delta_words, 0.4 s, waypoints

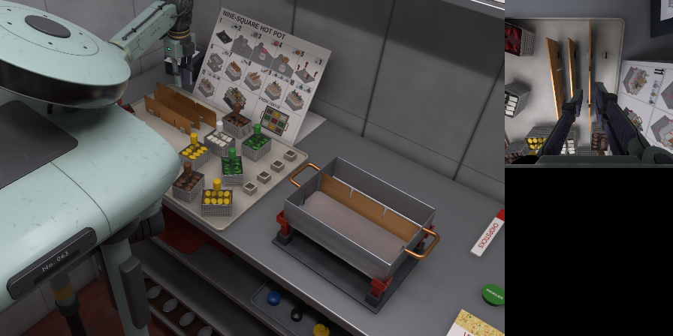R -184 822 1324, 0 100 -1, 63 0 77, 20. Base. Camera 945, 3 66 75, 100 -4 0

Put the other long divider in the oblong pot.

R left 2 down 73 away 4 tipaway 1 B500500500
